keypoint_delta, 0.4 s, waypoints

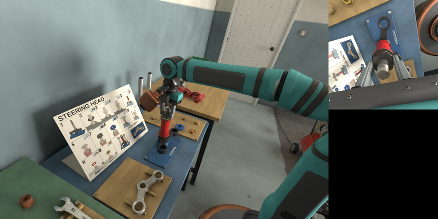R 57 427 661, 0 100 1, 85 1 -53, 44. Camera 642, 6 52 85, 99 -11 0

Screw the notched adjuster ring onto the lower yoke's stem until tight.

R500500501557501519444500479
